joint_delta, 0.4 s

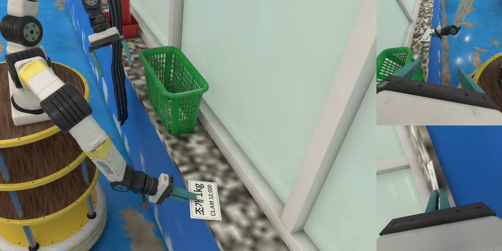R joints 79 64 21 108 136 50 74, 521 -620 746, 86 -32 -40, -37 14 -92, 7. L joints 36 20 74 140 26 9 80, 384 -153 1039, 13 -68 -73, -94 16 -31, 110. Camera 126 -1339 1758, 34 69 -64, 92 -40 6

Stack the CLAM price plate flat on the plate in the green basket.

R487405509561538447513493 L502500501500500500500500
